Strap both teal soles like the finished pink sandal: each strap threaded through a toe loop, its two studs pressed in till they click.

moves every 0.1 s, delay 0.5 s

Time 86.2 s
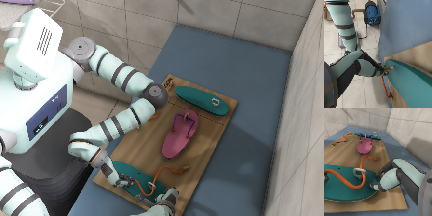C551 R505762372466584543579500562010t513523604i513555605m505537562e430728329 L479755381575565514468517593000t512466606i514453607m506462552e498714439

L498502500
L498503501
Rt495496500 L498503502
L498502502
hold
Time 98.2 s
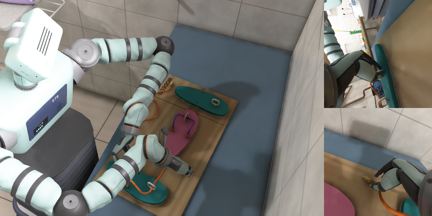C551 R526762397526590534579500439010t513523605i513555605m505537562e443717343 L475762397536564432588500547002t513470603i513448605m505464561e504715503

Ri500501500 Li500494501
Rt499505500i500495500 Lt502501501
hold
Ri500494500 Li500493501
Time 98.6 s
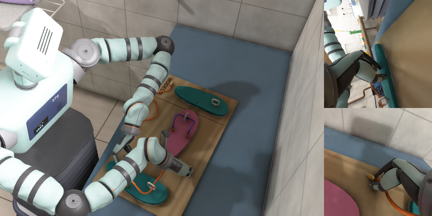C551 R526766398527590535579500439010t513523604i513555605m505537562e443719344 L475762398537564432588500548009t512477605i513447605m505464562e504715503

Rt500507500i501493500 Lt502500500
Ri501494500
Rt500508499i501493499 Lt503500500
Rt500510499i501494499
Rt500511499i501495499 Lt503500500
Rt499508498i500498499
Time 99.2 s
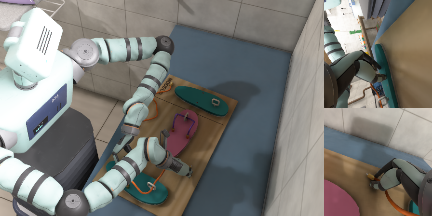C551 R526766398527590535579500439006t513525605i513551606m505537562e443719344 L475762398537564432588500548009t512477605i513446605m505464563e504715503

Rt501518495i502488496m500500499 Li500493502
Rt502527490i504479491m500500497 Lt504499500
Rt502532486i505474487
Ri505476487m500500497
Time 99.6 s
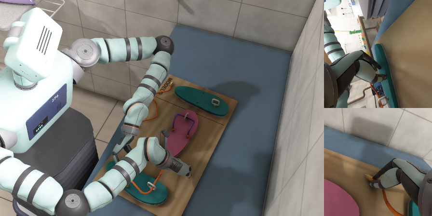C551 R526766398527590535579500439002t513526606i514545606m505537562e443719344 L475762398537564432588500548010t512477605i513446605m505464563e504715503

Rt503532486i505476486m500500497 Li500492501
hold
Rm500500497 Lt504498499
hold
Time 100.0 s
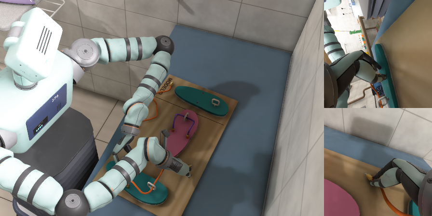C551 R526766398527590535579500439000t514529606i514541605m505537561e443719344 L475762398537564432588500548009t512477605i513446605m505464563e504715503

Rt503528487i505476486m500500498
Rm500500498
R498497499 Lt504498500
R497490497m500501498
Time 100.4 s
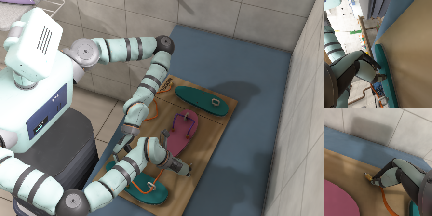C551 R526766398527590535579500439000t513532605i514541605m505537557e443719344 L475762398537564432588500548009t512477605i513446605m505464563e504715503

R494481496499499500500t503526489i505478488e499486493
R491474496499497500500t502519493i503484493 Lt505499500i501493501
R489476496498494501500t501515495i502488495
R488483496496490501500
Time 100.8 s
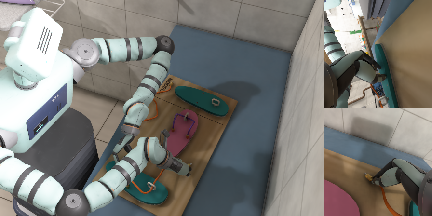C551 R526766398527590535579500439000t513533605i514541605m505537554e443719344 L475762398537564432588500547009t512476604i513446605m505464563e504715503

R487490498494487501500i502487494
R486494500494484502500t500517494
R485496500494483502500
R485496499494484502500
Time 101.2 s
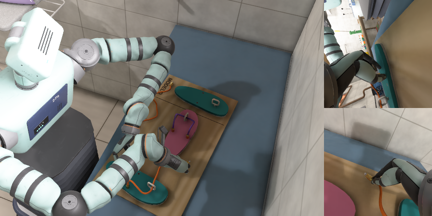C551 R524758397526590534581499441000t513533605i514541605m505538553e443714341 L475762398537564432588500547009t512476604i513445605m505464563e504715503

R485497500494484502500 Lt505499501
R485497500494483502500
R485496500493483502500
R486496500493484502500 Lt505499500i500494501
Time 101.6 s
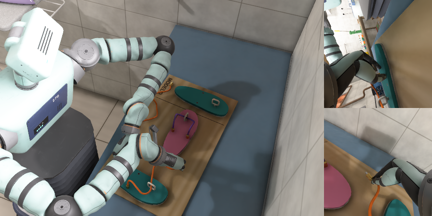C551 R518755396517594531592497460000t512534605i514542605m505538553e440710336 L475762398537564432588500548009t513476604i513445605m505464563e504715503

R486497500493484502500
R485498499493484502500
R486498499492485500500
R487498499491486498500 Lt505500500i500495501
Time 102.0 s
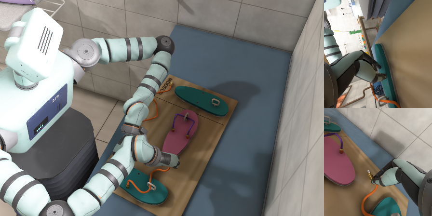C551 R512754396507597524599496485000t512534605i514543605m505538553e437708331 L475762398537564432588500548009t513476605i513444605m505464563e504715503

R488498499490488496500
R489499499489489494500
R489500499488489493500e498494498
R489500498488489493500 Li500495501
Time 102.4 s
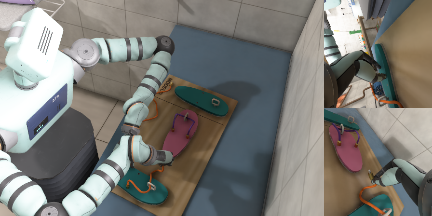C551 R505753396500599514599498510000t512534605i514543605m505538553e436705329 L475762398537564432588500548009t512476605i513444605m505464563e504715503

R489499498488489493500
R489500498488490493500 Li500496501
R489500498488490493500
R489500498488489493500
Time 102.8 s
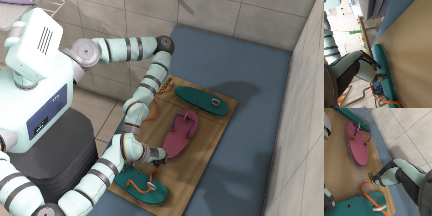C551 R501753395507600498595494529000t512534605i514543605m505538553e434704327 L475762398537564432588500548009t512476605i513445605m505464563e504715503

R489500498488489493500 Lt506499500
R489500498488490493500
R489500498488490492500
R489501497488489492500 Lt506499499i500496500
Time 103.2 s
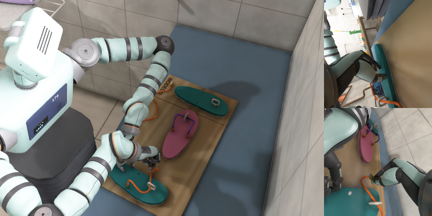C551 R497753394520596481588491546000t512534605i514543605m505538553e433701326 L475762398537564432588500548009t512476605i513445605m505464563e504715503

R490501497488489493500
R490501497488490493500
R489500498489490493500
R490500498489491494500
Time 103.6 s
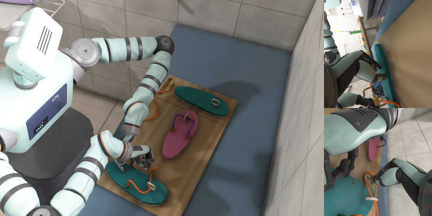C551 R492753393535588468578491562000t512534605i514543605m505538553e432701325 L475762398537564432588500547009t512476605i513445606m505464563e504715503

R492500498492493496500
R495500499495495497500 Lt507498500
R497499499497498498500
Lt507498501i501496502
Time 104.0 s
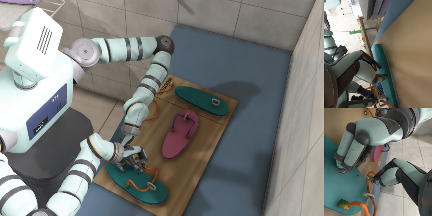C551 R489754392551576460566495575000t512534605i514543605m505538553e431702323 L475762398537564432588500547010t512477604i513445605m505464563e504715503

hold
hold
Li500496501
hold
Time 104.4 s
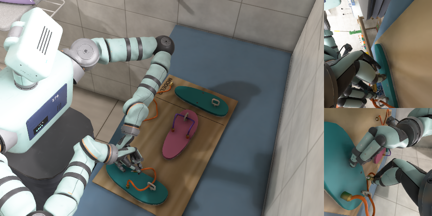C551 R486754391559568458558500582000t512534605i514543605m505538553e430702322 L475762398537564432588500547010t512477604i513445605m505464563e504715503

hold
hold
hold
L499499499500500500500t507498499i500497500
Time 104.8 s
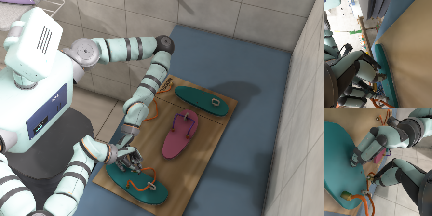C551 R486754391559568457558501581000t512534605i514543605m505538553e430702322 L475762398537564432588500547009t513476605i513445606m505464563e504715503

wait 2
Li500502500
Lt505498500
hold
R498497501
R498496501
R498497501
Lt504498500
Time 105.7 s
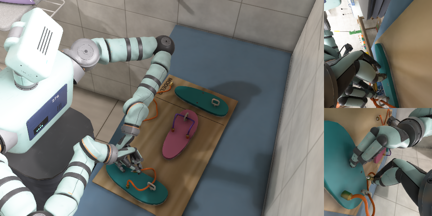C551 R486754391559568457558500581000t512534605i514543605m505538553e430702322 L475762398537563432588499547010t514476604i513444606m505464563e504715503

hold
hold
hold
Lt504498499
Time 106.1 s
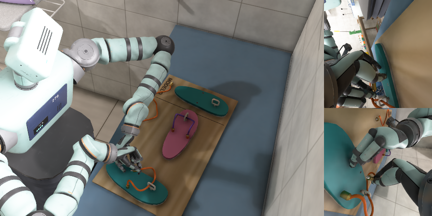C551 R486753392559568457558500581000t512534605i514543605m505538553e430701322 L475762398537563432588499547009t514476605i513445606m505464563e504715503

hold
Lt503498499
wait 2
Li500501499
R499499500501499500500 Lt503499500
R499500500501497500500
R499501498501494502500
R499503497501489504500
R500504497502486504500
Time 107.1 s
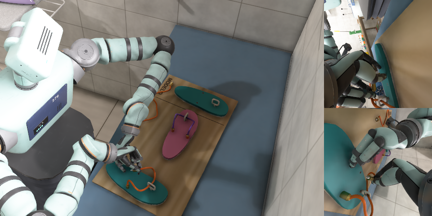C551 R486753392559568457558500581000t512534605i514543605m505538553e430701322 L475762398537564432588500547009t513476604i513445606m505464563e504715503

R500504497503485505500t502518494i503483493 Lt502499500
R500504497503484506500t503520492i504480491
R500505497502484506500t503523491i504478489
R500505498502485508500t503526489i505477488 Lt502500501
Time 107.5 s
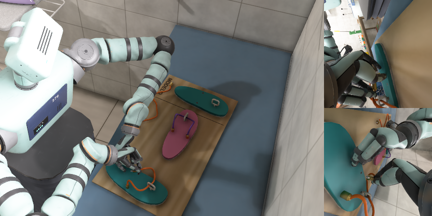C551 R486754392561570463552501585000t512534605i514543605m505538553e428701321 L475762398537564432588500547008t513476604i513446605m505464563e504715503

R500506499502485510500
R500506500502486510500
R500506501502488510500t503528488i505474486
R501504499502490509500t504529487i506473485
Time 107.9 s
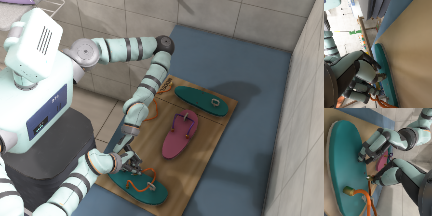C551 R486756391562576480530501595000t512533606i514542605m505538553e423697316 L475762398537564432588500547008t513475604i513446605m505464563e504715503

R502501498501493506500 Lt503500500
R500500499500496504500t503527487i505475486
R498502500500498503500t502516493i503485493m500499503
R498502499t501502498i500499499m500499507
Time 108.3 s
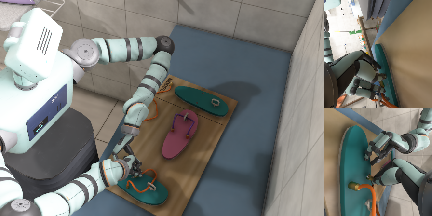C551 R486760391553585495508500600000t512534606i514542605m505538553e425682321 L475762397537564432588500547008t512476605i513446605m505464563e504715503

R498502500t500494499i499506500m500500507 Lt503500499
R498502501t501495499i499507500m500500505
R499501501500500502500t501497499i499507500m500500504
R499501501500500506500m500500502
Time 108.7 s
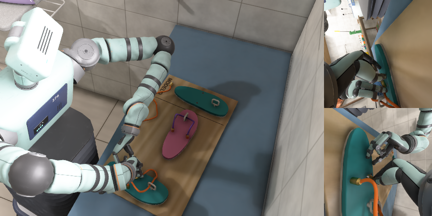C551 R487761390546589501499499600000t512535605i514543605m505538553e431665340 L475762398537564432588500547008t512476605i513446605m505464563e504715503

R500500501500500509500t502498500i499507501
R500500501500500511500e511494531 Li499499501
R501500501499500514500t502505499i500499500e511499528
R501500500499500515500t502512497i502490497m500500498
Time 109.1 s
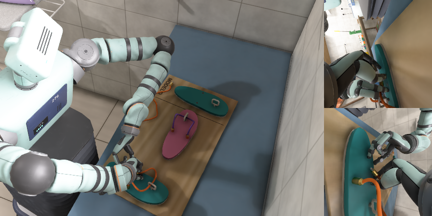C551 R487762390545589501499499600000t512529604i514546605m506537560e432665341 L475762397537564432588500547009t513476604i513446605m505464563e504715503

R500500500500500513500t503519493i503482493m500500497e510506518
R500500499500500511500t502517493i503482492e507508507 Lt502500501
R499499499500500508500t499493502i499506502m500500502 Li500501499
R499499500499500504500i498508503m499500504e504506501
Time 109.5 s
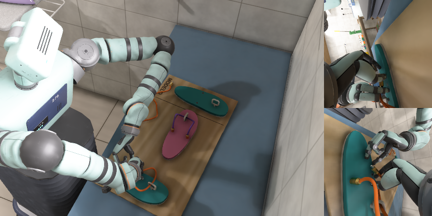C551 R487762390532595501499499600003t512528604i513550605m506537562e435660352 L475762398537564432588500547009t513476604i513445605m505464563e504715503

R499500500500500502500i497509503m499500504e502505497
Ri498508502m500500503e501504496
R499501500500500500500i497507502m500500502
Ri498508502
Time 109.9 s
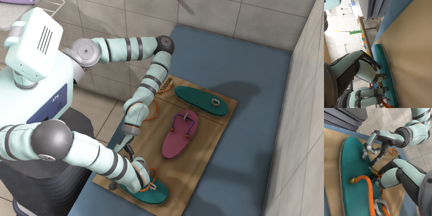C551 R488762390514599501499499600000t513537602i516544603m506537559e439662360 L475762398537564432588500547009t513476604i512445606m505464563e504715503

Rt501498501i498508502
hold
R500499501500501500500t500501500i499502501m500500499 Lt502500500
R501496501500502501500t501508498i501493498m500500498e500501498
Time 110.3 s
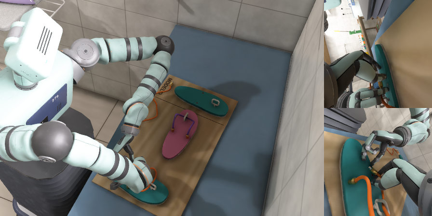C551 R487762390511599501499499600000t512530604i514548605m505537563e439662360 L475762398537564432588500547008t513476605i513446605m505464563e504715503

R503492501500505502500t502517494i504482493m500500497e499500496
R505488501501509503500t502520492i504478490m500500497e498498497 Lt502501500
R507488501501512503500t499496501i497503501m500500501e498498498
R509491502501514504500t500499501i496500500e499501496
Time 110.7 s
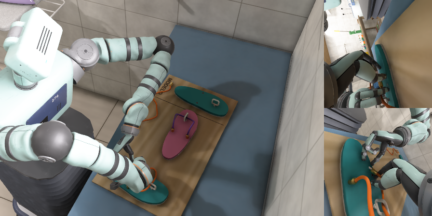C551 R487762390511599500499500600001t513529605i513549606m505536564e439662360 L475762398537564432588500547009t513476605i513446605m505464563e504715503

R510494503502516505500t501496502i498504501e502505496
R511496503502517505500e502504499
R510497503502517504500e503505499
R510498503502517504500e503505499
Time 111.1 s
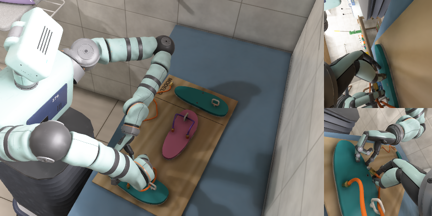C551 R490758391507600500509499600000t512537603i517542604m505537560e438661359 L475762398537564432588500547008t513476604i513446605m505464563e504715503

R510498503502517504500e503505500
R509499503503517504500e503506498
R509500503503517504500e503507497
R509501502503517503500e503507497
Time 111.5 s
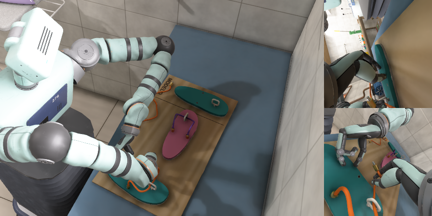C551 R494756392499600501534499594000t512532605i514546605m505536562e438661358 L475762398537564432588500547008t513476604i513446605m505464563e504715503

R508503502504517503500
R508504502504517503500
R508504502504517503500
R508504502504517502500
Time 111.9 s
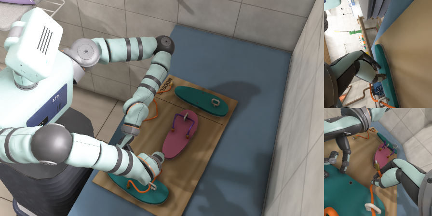C551 R499756394493600506557499582000t512532605i514547605m505536562e439663358 L475762398537564432588500547009t513476604i513446605m505464563e504715503

R508504502504517502500
R507504502504517503500
R507505502504517502500
R506506502505517502500
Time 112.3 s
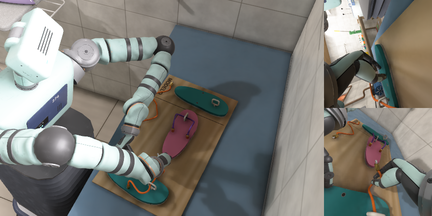C551 R504758395490599514577499564000t512532605i514547605m505536562e440665358 L475762398537564432588500547009t513476604i513446605m505464563e504715503

R505507501505516502500
R505508501505515501500m501500500
R504507501504514500500
R502505500503510500500
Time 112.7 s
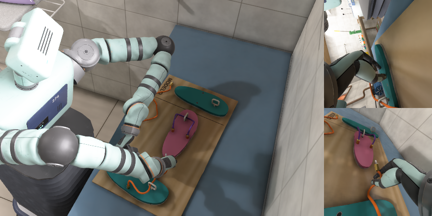C551 R508761397491597523591499541000t512532605i514547605m505536562e442667359 L475762398537564432588500547008t513476604i513446605m505464563e504715503

R500503500502506500500t500496500i499504500
Rt500491500i498510500
Ri498511500m499500501 Lt502502501
Ri499509499
